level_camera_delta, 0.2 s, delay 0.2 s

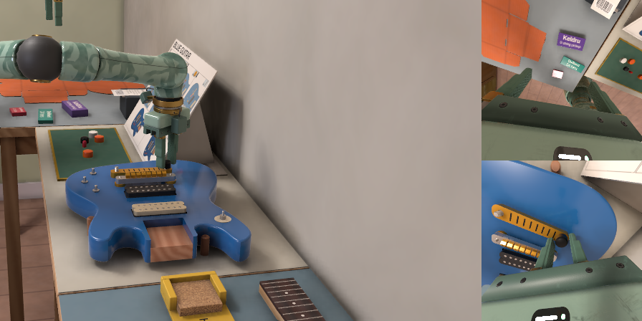R -137 540 1464, 0 100 0, 56 0 83, 29. L -565 335 2123, 0 100 0, 47 0 -88, 110. Base. Camera 627, 2 34 94, 100 -7 0

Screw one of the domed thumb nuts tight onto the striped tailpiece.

R500499500499438500488 L500500500 B500500500
